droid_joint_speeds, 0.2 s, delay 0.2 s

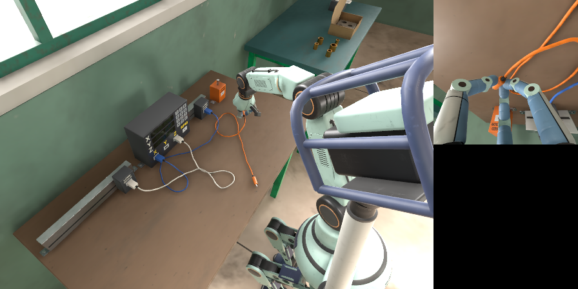R joints 27 16 93 -2 45 -64, 488 -270 54, 17 -22 -96, 77 64 -1, 6, tips 0 -23 144, 4 0 144, -6 0 145. Torso joints 101. Base. Camera 92 557 885, 35 -55 -76, -84 -55 1

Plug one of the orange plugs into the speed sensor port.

[0.17, 0.12, -0.10, 0.43, -0.17, -1.14, 0.85, 0.000, 0.000, 0.000, 0.000, 0.000, 0.000, 0.000, 0.000, 0.000, 0.000, 0.000, 0.000, 0.00]
